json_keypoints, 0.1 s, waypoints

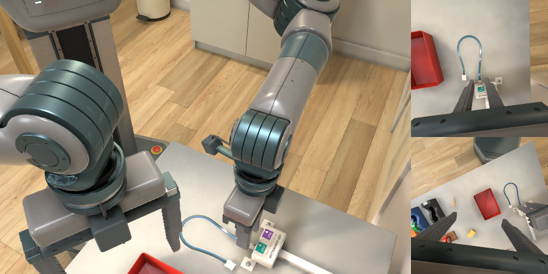R 735 -103 1032, 0 0 -100, 0 100 0, 128. L 696 123 851, 0 0 -100, -54 84 0, 30. Base. Camera 976 -106 1496, -61 31 -73, 47 88 -1
{"right": {"points": [734.8, -103.1, 1152.3, 734.5, -177.3, 1032.4, 734.5, -29.3, 1032.2]}, "left": {"points": [696.2, 123.1, 971.5, 682.6, 144.2, 851.5, 709.6, 102.3, 851.4]}, "base": [0.0, 0.0, 0.000]}

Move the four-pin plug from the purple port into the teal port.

{"right": {"points": [734.4, -103.4, 1152.4, 734.2, -177.5, 1032.5, 734.3, -29.5, 1032.3]}, "left": {"points": [685.0, 117.3, 1042.5, 671.3, 137.5, 922.4, 698.4, 95.6, 922.6]}, "base": [-0.5, -0.1, 0.000]}
